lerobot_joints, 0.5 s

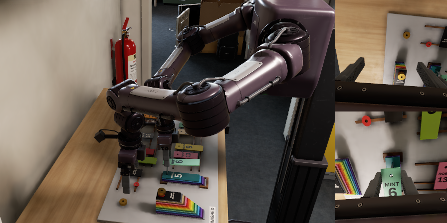R joints 62 6 -97 76 -70 -17 155, 381 57 847, -10 10 -99, 1 -99 -10, 39. L joints 76 53 -96 95 -74 -10 133, 466 267 934, 0 0 -100, 2 -100 0, 110. Torso joints 850. Base. Camera 262 1047 1632, 11 -86 -50, -99 -14 3
{"right_j1.pos": 62.3, "right_j2.pos": 6.4, "right_j3.pos": -97.1, "right_j4.pos": 76.1, "right_j5.pos": -69.5, "right_j6.pos": -16.9, "right_j7.pos": 155.4, "right_grip.pos": 36, "left_j1.pos": 76.0, "left_j2.pos": 52.9, "left_j3.pos": -95.7, "left_j4.pos": 95.5, "left_j5.pos": -73.6, "left_j6.pos": -10.2, "left_j7.pos": 132.8, "left_grip.pos": 100, "t1.pos": 849.6, "forward.pos": 0.0, "left.pos": 0.0, "turn_left.pos": 0.0}

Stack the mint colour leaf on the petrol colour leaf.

{"right_j1.pos": 61.5, "right_j2.pos": 5.7, "right_j3.pos": -97.8, "right_j4.pos": 74.1, "right_j5.pos": -68.6, "right_j6.pos": -17.1, "right_j7.pos": 154.3, "right_grip.pos": 30, "left_j1.pos": 76.0, "left_j2.pos": 52.9, "left_j3.pos": -95.7, "left_j4.pos": 95.5, "left_j5.pos": -73.6, "left_j6.pos": -10.2, "left_j7.pos": 132.8, "left_grip.pos": 100, "t1.pos": 849.6, "forward.pos": 0.0, "left.pos": -0.1, "turn_left.pos": 0.0}
